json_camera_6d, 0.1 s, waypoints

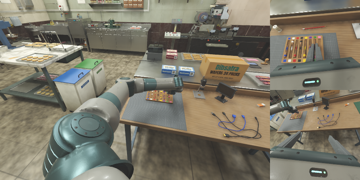R 549 218 352, -5 5 100, 92 40 2, 128. L 287 22 993, 8 24 97, 99 6 -10, 5. Camera 660, 0 -81 -58
{"right": {"position": [0.549, 0.218, 0.352], "rotation": [0.400, -0.914, 0.069, 0.915, 0.402, 0.024], "gripper": 0.128}, "left": {"position": [0.287, 0.022, 0.993], "rotation": [0.082, -0.968, 0.239, 0.994, 0.061, -0.096], "gripper": 0.005}}

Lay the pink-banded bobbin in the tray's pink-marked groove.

{"right": {"position": [0.549, 0.218, 0.352], "rotation": [0.400, -0.914, 0.067, 0.915, 0.402, 0.025], "gripper": 0.128}, "left": {"position": [0.309, 0.027, 1.002], "rotation": [0.161, -0.962, 0.221, 0.976, 0.122, -0.178], "gripper": 0.000}}
